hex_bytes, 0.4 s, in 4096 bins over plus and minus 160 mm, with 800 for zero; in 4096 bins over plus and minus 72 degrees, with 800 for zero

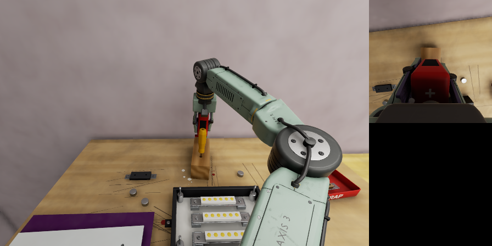R 76 353 616, 1 98 22, 100 1 -10, 41. Base. Camera 513, 0 48 88, 100 0 0

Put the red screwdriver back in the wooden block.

7FD804832800800800C01800800800
